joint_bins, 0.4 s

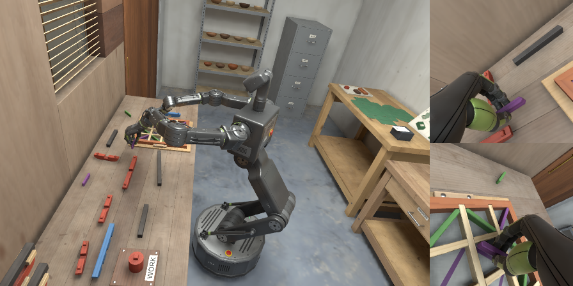R joints 88 -11 -94 45 54 -82 76, 630 53 54, -3 -11 -99, 95 -31 0, 6, tips 15 37 125, 25 57 125, 6 59 125, -10 42 57, -22 41 52. L joints 114 57 -120 97 64 -66 78, 561 365 94, 0 0 -100, -87 -50 0, 6, tips 15 -37 125, 24 -57 126, 6 -57 126, -10 -42 57, -22 -41 52. Torso joints 373. Base. Camera -332 1327 984, 33 -77 -54, -87 -48 14

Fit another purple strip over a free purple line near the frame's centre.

125 125 127 124 126 132 130 0 128 128 128 128 128 128 128 128 128 128 128 128 128 128 128 128 128 128 128 128 128 128 0 128 128 128 128 128 128 128 128 128 128 128 128 128 128 128 128 128 128 128
